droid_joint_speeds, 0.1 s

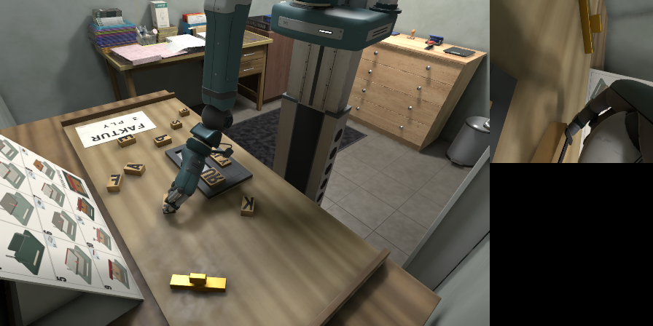R joints -5 77 94 -42 -53, 654 30 38, 43 -45 -78, 72 70 0, 31, tips 15 14 124, 15 75 125, 7 43 71. Torso joints 892. Camera 894 470 534, -60 -51 -62, -67 74 4

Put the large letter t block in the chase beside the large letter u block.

[0.04, -0.08, -0.12, 0.51, 0.62, 0.84, 0.000, 0.000, 0.000, 0.000, 0.000, 0.000, 0.000, 0.000, 0.000, 0.000]
